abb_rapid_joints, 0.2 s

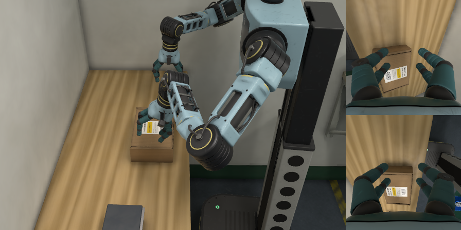R joints 32 45 -50 122 50 -99 -127, 392 -168 179, 9 1 -100, -99 -10 -9, 59, tips 19 -38 131, 19 37 131, -19 38 131, -19 -38 131. L joints 41 53 -70 130 34 -88 -103, 403 165 174, 37 4 -93, 92 9 37, 59, tips 19 38 131, 19 -38 131, -19 -38 131, -19 38 131. Torso joints 830. Base. Camera 207 1138 1045, 10 -77 -63, -99 -12 0
T_ROB_R: MoveAbsJ [31.8,45.3,-50.1,122.4,49.9,-99.2,-127.4], vmax, fine, tool0;
T_ROB_R: g_MoveTo 59.0;
T_ROB_R: Set_thumb [18.7,-37.8,131.3];
T_ROB_R: Set_index [18.6,37.4,131.3];
T_ROB_R: Set_middle [-18.6,37.8,131.1];
T_ROB_R: Set_ring [-18.6,-37.8,131.4];
T_ROB_L: MoveAbsJ [41.0,52.6,-69.6,130.2,34.1,-87.7,-103.1], vmax, fine, tool0;
T_ROB_L: g_MoveTo 59.3;
T_ROB_L: Set_thumb [18.8,37.7,131.0];
T_ROB_L: Set_index [18.6,-37.8,130.8];
T_ROB_L: Set_middle [-18.6,-38.1,131.1];
T_ROB_L: Set_ring [-18.6,37.9,131.3];
Set_torso [829.5];
Set_base [0.0,0.0,0.0];

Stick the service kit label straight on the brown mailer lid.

T_ROB_R: MoveAbsJ [31.8,45.9,-49.8,122.4,50.3,-99.1,-127.8], vmax, fine, tool0;
T_ROB_R: g_MoveTo 59.5;
T_ROB_R: Set_thumb [18.8,-38.0,131.3];
T_ROB_R: Set_index [18.6,37.7,131.3];
T_ROB_R: Set_middle [-18.6,37.7,131.2];
T_ROB_R: Set_ring [-18.6,-37.6,131.4];
T_ROB_L: g_MoveTo 59.7;
T_ROB_L: Set_thumb [18.8,37.8,131.0];
T_ROB_L: Set_index [18.6,-38.1,130.8];
T_ROB_L: Set_middle [-18.6,-38.4,131.0];
T_ROB_L: Set_ring [-18.6,38.2,131.3];
